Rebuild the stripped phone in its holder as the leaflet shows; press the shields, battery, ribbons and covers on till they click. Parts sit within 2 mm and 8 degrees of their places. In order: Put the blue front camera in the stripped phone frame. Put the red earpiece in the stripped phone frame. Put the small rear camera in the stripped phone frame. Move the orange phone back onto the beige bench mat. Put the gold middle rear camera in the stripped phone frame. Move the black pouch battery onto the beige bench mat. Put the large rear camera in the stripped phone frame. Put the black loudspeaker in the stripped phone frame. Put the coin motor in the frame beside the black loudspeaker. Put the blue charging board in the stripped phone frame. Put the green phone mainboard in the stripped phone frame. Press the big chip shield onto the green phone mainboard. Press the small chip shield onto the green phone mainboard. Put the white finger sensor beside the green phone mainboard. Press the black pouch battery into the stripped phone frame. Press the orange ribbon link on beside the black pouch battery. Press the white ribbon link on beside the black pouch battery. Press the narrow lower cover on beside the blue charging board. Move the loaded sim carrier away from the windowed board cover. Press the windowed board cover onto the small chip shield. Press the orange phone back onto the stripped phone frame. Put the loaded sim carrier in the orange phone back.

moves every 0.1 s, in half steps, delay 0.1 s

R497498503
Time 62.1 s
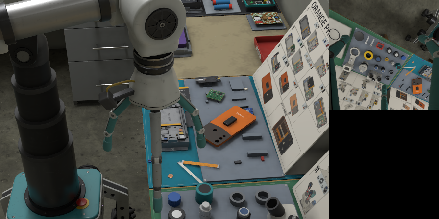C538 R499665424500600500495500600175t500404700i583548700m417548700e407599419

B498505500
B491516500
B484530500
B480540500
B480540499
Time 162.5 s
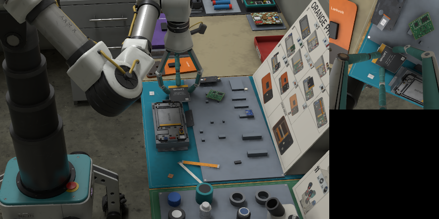C538 R513736577502600504506503400042t500484697i530512699m468512700e475673492

R505454510500496500500
R525440532498472499500
R547438556497446497500
R564452576496418499500
R570472584496400499500e575442578
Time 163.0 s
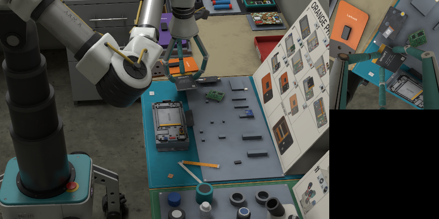C538 R518727583502600503524503403042t500484697i530512699m468512700e480670496

R572486585496390499500e568440580
R571494583496388499500e561440579
R571498580498386499500
R570504579498386499500
R567522576498390499500
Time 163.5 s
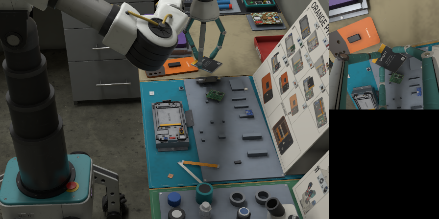C538 R533725599500600501585501447042t500484697i530512699m468512700e494658513

R561544571498396499500
R544558554498418499500
R525558532498442499500
R510540513500468500500
R502520504501484498500
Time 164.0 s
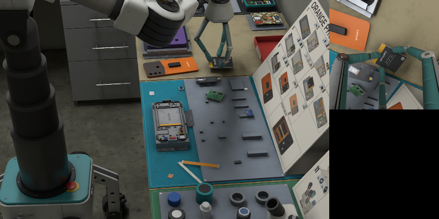C538 R543734611499600500600501504042t500484697i530512699m468512700e498654530

hold
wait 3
R499498502
hold
hold
hold
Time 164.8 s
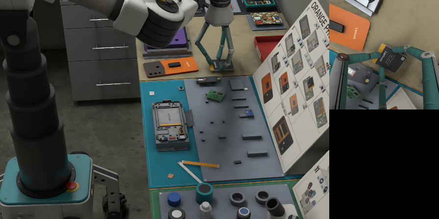C538 R543736611500600501600500509042t500484697i530512699m468512700e498655531

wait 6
R499502502
R499506502
R499510502
R497508503
R497508503
R496506502i484496497
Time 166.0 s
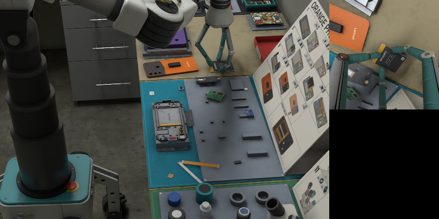C538 R543738611500600501600500509042t500484697i530512699m468511700e498655531

R499498502m517497497
hold
hold
hold
hold
hold
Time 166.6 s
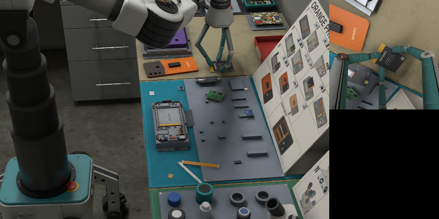C538 R543738611500600500600500509041t500484697i530511700m468511699e498655531

Rm516497497
R496498502t500496501i487499498m513499498
Rt500486502i496503499m505503499
R497496500t500479503i502507500m498507500
Rt500482502i504508500m497508500
Ri504506500m497507500
R499498502m498503500
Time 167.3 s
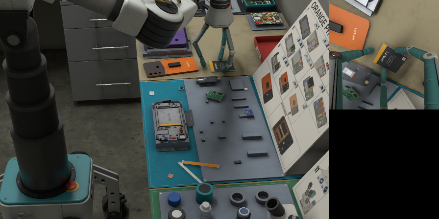C538 R543738611500600500600500509065t500461700i533520700m466519699e498655531

Ri501500500
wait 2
R497496503
R497492503
R499486502
R499476502
R497466500
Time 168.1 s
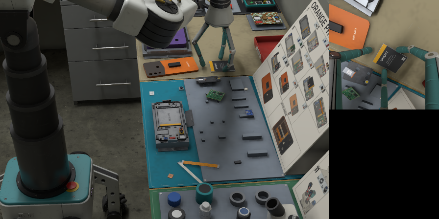C538 R543737611500600501600500509066t500461700i534520700m466520699e498655531

R497468500
hold
hold
hold
hold
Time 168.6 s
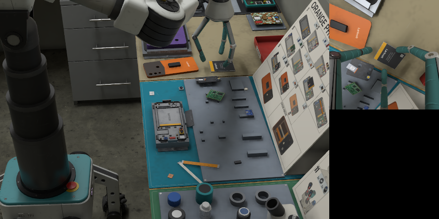C538 R543732611500600501600500509066t500461700i534520700m466520699e499654530

R493482496500496500500t500505500i496498500m503498500
R486468485500486500500t500510500i491495500m508495500
R469466460500460500500t500512500i489494500m510494500
R451478434500432500500t500513500i489494500m510494500
R440490419500408500500t500513500i489494500m510494500e495480398
R437496417499394502500t500513500i489494500m510494500
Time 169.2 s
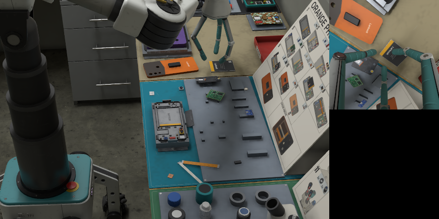C538 R539728606500600501596500526041t500474700i523514700m476514699e499652522

R439496421497388500500t500506500i495497500m510494500
R439498424499388502500t500504500i495497500m504497500
R441498425499388502500i499499500m500499500
R441500425499388502500t500507498i493496498m505497498
R439506421499388502500t500500499i499499500m503499500e475472415
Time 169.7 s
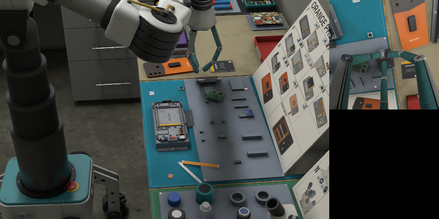C538 R527728589500600500551500586016t500487700i513507700m486507699e496647502

R440514422500394500500t500499500e471474417
R453530438499416502500t500497501m499501501
R467540461499440502500
R483534483499466502500
hold
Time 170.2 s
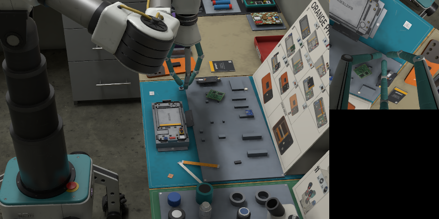C538 R517732575500600500487500599013t500487699i511506700m489507699e492644488

hold
R497500503
hold
hold
hold
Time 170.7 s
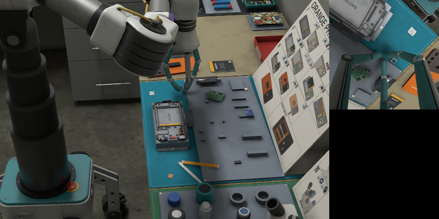C538 R516735574500600500480500598013t500487699i511506700m489507699e491645488

R499500502t500503500i497499500m502499500
Rt500505500i495498500m504497500
Rt500505500i495497500
Rt500505500i496497500m504497500
Rt500505500i496497500m504498500
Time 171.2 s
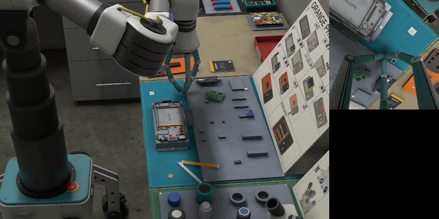C538 R516735574500600500480500598003t500493699i507504700m493504699e491645488

Rt500504500i496498500m504498500
Rt500503499i496498499m503498499
Rt500506498i493495497m507496497
Ri493495497
hold
R497500503
R496502507
R495504512
R495506515
